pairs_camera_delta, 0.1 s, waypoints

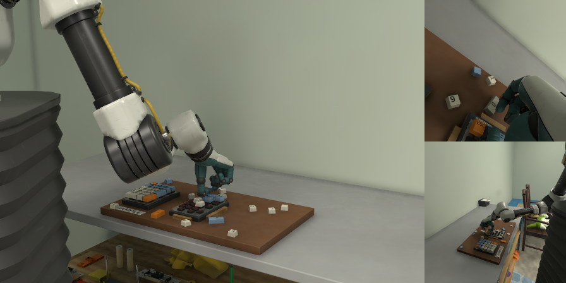R -2 133 1392, 4 96 27, 57 -25 78, 13, tips 16 27 104, 17 67 108, 7 43 74, -10 40 66, -21 39 59. Base. Camera 485, -1 -97 -22

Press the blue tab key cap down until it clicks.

position x=+2 y=-5 z=+0 rotation rx=-0.4 ry=+0.1 rz=+0.0 grip=+1 thumb thumb_x=+1 thumb_y=-2 thumb_z=+4 index index_x=+0 index_y=+0 index_z=+0 middle middle_x=+0 middle_y=+0 middle_z=+0 ring ring_x=+0 ring_y=+0 ring_z=+0 little little_x=+0 little_y=+0 little_z=-1 | base forward=+0 left=+0 turn_left=+0.0
